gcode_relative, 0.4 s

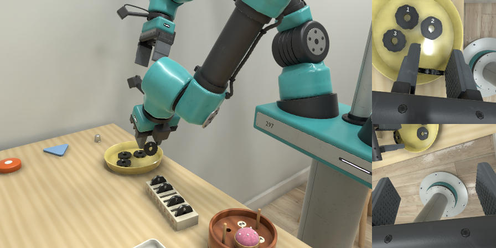R 489 -298 225, 39 26 -89, 5 -96 -26, 94. L 563 -152 70, -2 -54 -84, -100 3 0, 33. Camera 855 498 399, -48 -79 -38, -86 51 3

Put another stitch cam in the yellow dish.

T2 G91 G1 X-0.7 Y-6.0 Z-22.2 A0.0 B0.0 C0.0 S30.4
